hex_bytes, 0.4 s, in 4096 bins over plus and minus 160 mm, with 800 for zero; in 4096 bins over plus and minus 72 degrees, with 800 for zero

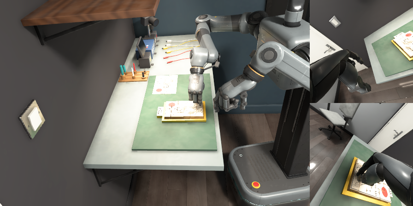R 121 765 994, 0 100 0, -30 0 -95, 0, tips 16 41 124, 24 50 125, 6 44 72, -13 40 63. L 191 577 700, 1 100 0, 99 -1 12, 46, tips 17 -4 124, 27 -89 125, 6 -43 75, -13 -40 66. Camera 827, -7 60 80, 99 12 0

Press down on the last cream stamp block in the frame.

7FE806849800800800FFF80080080080080F8018008007F47FF80D7F6800800800800800800858800800800800800800800800800800800800
